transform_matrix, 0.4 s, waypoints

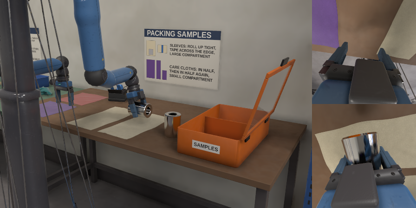R 434 -220 61, 0 -31 -95, -100 0 0, 84. L 281 199 92, 0 0 -100, 0 -100 0, 94. Base. Camera -868 -1178 560, 80 53 -27, 55 -83 0
right matrix: -0.004 -1.000 -0.002 0.434 -0.950 0.005 -0.313 -0.220 0.313 0.000 -0.950 0.061; gripper: 0.084
left matrix: 1.000 0.000 -0.001 0.281 0.000 -1.000 0.000 0.199 -0.001 0.000 -1.000 0.092; gripper: 0.094
base: 0.000 0.000 0.000

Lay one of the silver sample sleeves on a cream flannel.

right matrix: -0.007 -1.000 0.000 0.434 -0.950 0.006 -0.311 -0.220 0.311 -0.002 -0.950 0.059; gripper: 0.074
left matrix: 1.000 0.000 0.000 0.280 0.000 -1.000 0.000 0.199 0.000 0.000 -1.000 0.093
